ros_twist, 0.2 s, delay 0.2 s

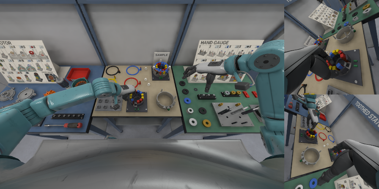R 388 -254 252, 0 0 -100, 71 71 0, 96, tips 15 -12 123, 21 106 124, 4 106 125. L 397 72 96, 3 -1 -100, -64 76 -3, 15, tips 14 -24 125, 15 -66 126, 6 -43 65. Base. Camera 110 0 611, 51 0 -86, 0 -100 0

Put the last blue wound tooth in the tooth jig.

right_twist: {linear: {x: 0.000, y: 0.000, z: 0.000}, angular: {x: 0.00, y: 0.00, z: 0.00}}
right_gripper: {position: 0.096}
right_thumb: {thumb_x: 0.000, thumb_y: 0.000, thumb_z: 0.000}
right_index: {index_x: 0.000, index_y: 0.000, index_z: 0.000}
right_middle: {middle_x: 0.000, middle_y: 0.000, middle_z: 0.000}
left_twist: {linear: {x: 0.037, y: 0.130, z: -0.007}, angular: {x: 0.03, y: 0.03, z: -1.28}}
left_gripper: {position: 0.019}
left_thumb: {thumb_x: 0.000, thumb_y: 0.000, thumb_z: 0.000}
left_index: {index_x: 0.000, index_y: 0.000, index_z: 0.000}
left_middle: {middle_x: 0.000, middle_y: 0.000, middle_z: 0.000}
cmd_vel: {linear: {x: 0.000, y: 0.000}, angular: {z: 0.00}}
